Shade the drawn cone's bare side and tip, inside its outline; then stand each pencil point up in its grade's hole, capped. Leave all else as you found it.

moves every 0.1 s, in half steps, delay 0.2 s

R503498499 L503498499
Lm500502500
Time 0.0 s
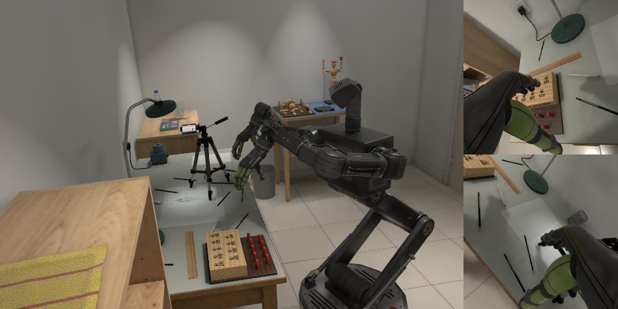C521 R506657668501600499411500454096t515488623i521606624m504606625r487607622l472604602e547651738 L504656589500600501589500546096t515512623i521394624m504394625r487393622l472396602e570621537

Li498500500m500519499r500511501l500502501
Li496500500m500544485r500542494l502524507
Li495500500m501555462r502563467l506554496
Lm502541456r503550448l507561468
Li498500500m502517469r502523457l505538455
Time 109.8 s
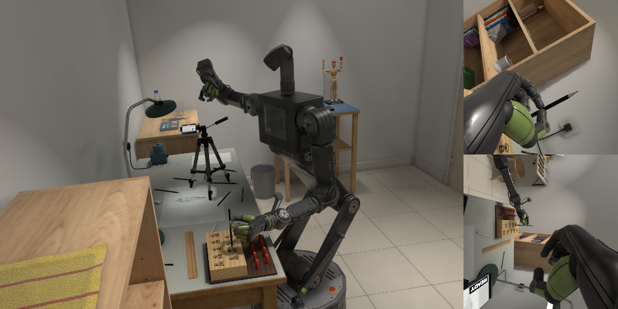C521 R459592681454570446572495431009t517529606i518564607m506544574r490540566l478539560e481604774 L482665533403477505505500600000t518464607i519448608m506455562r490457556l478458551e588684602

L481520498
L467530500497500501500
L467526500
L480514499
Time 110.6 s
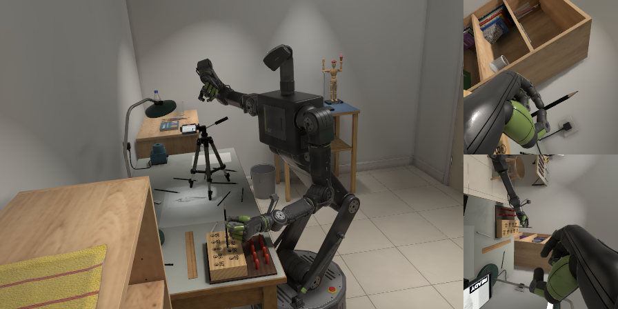C521 R459592681454570446572495431009t517529606i518564607m506544574r490540566l478539560e481604774 L478668534403478506505503600000t518464607i519448608m506455562r490457556l478458551e579685606

hold
L502498501
hold
hold
hold
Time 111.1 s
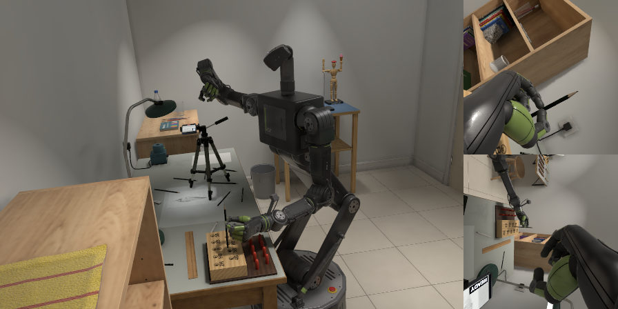C521 R459592681454570446572495431009t517529606i518564607m506544574r490540566l478539560e481604774 L478668534403478506505503600000t518464607i519448608m506455562r490457556l478458551e580685606

L503498499
L504498502
L504500506
L505500507
L505502504
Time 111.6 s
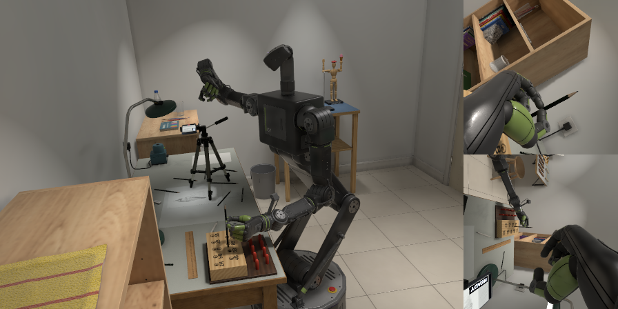C521 R459592681454570446572495431009t517529606i518564607m506544574r490540566l478539560e481604774 L479668535403478506505503600000t518464607i519448608m506455562r490457556l478458551e580685607

L502506501
L501510498
L501510498
L501510498
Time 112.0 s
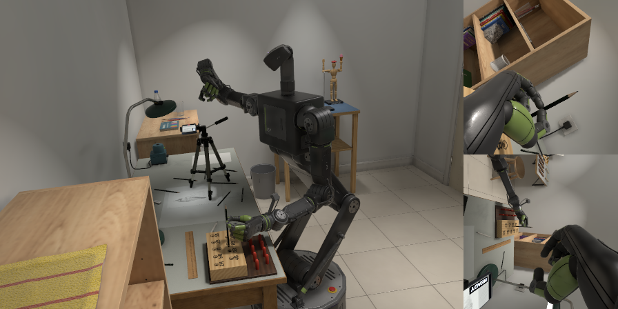C521 R459592681454570446572495431009t517529606i518564607m506544574r490540566l478539560e481604774 L479669535403478506505503600000t518464607i519448608m506455562r490457556l478458551e580686609

L501510498
L503510499
L503508499
L501500498
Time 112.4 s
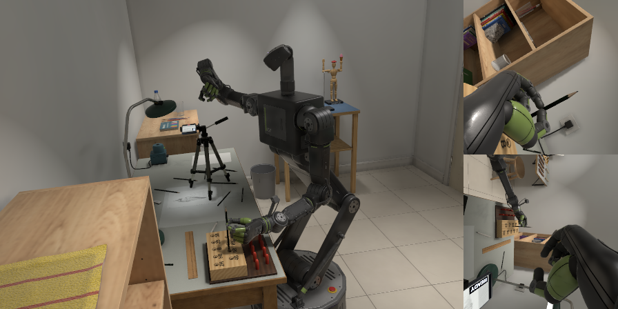C521 R459592681454570446572495431009t517529606i518564607m506544574r490540566l478539560e481604774 L479671535403478506505503600000t518464607i519448608m506455562r490457556l478458551e578686610

hold
hold
hold
hold
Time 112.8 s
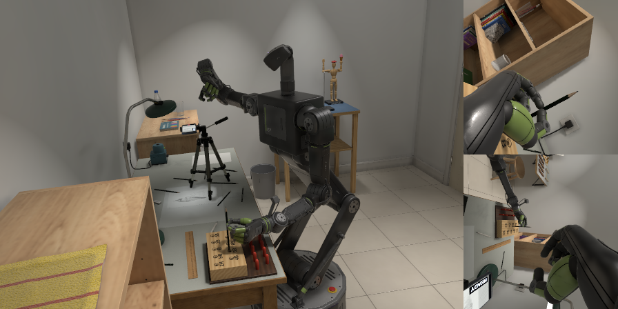C521 R459592681454570446572495431009t517529606i518564607m506544574r490540566l478539560e481604774 L479671535403478506505503600000t518464607i519448608m506455562r490457556l478458551e578686610

hold
L501492498
L501488498
L503490495
L503496493
L503498495
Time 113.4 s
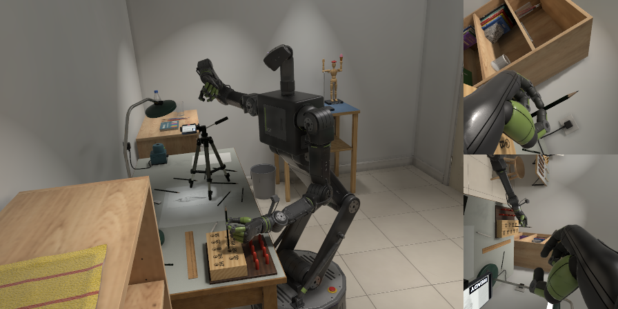C521 R459592681454570446572495431009t517529606i518564607m506544574r490540566l478539560e481604774 L479670535403478506505503600000t518464607i519448608m506455562r490457556l478458551e579686609

hold
hold
L501502498
L501506498
L501510498
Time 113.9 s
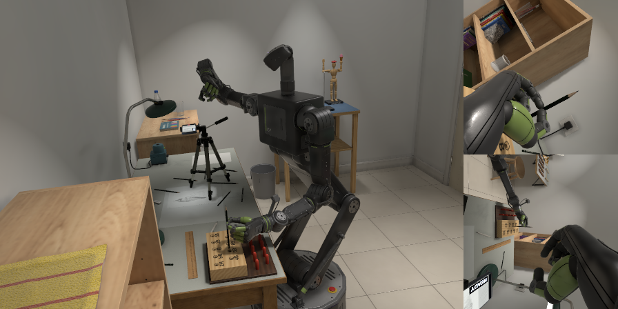C521 R459592681454570446572495431009t517529606i518564607m506544574r490540566l478539560e481604774 L479670535403478506505503600000t518464607i519448608m506455562r490457556l478458551e579686609

L501510498
L501510498
L501500498
hold
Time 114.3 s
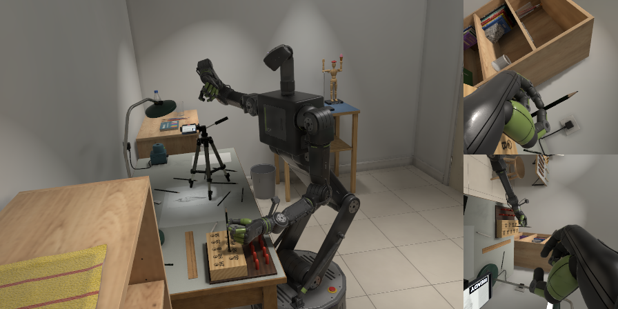C521 R459592682454570446572495431009t517529606i518564607m506544574r490540566l478539560e481604774 L479671535403477506505503600000t518464607i519449608m506455562r490457556l478458551e577686610

hold
hold
hold
hold
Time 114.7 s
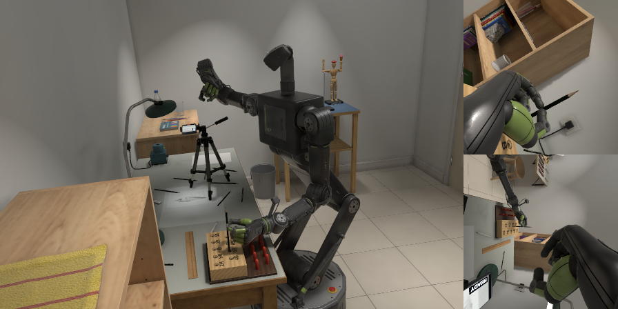C521 R459592681454570446572495431009t517529606i518564607m506544574r490540566l478539560e481604774 L479671534403478506505503600000t518464607i519448608m506455562r490457556l478458551e578686610

R503498493498494514500
R511500487498486532500
R520498490502480546500
R528498493505476554500
R530500483505472558500
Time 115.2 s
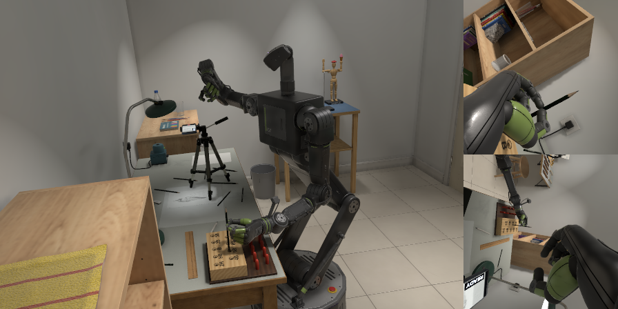C521 R460592680447562442577506436009t517529606i518564607m506544574r490540566l478539560e481604775 L479671534403478506505503600000t518464607i519448608m506455562r490457556l478458551e578686610

R527504466504468557500
R519502442503462550500
R509498422502454541500
R501496416503454535500
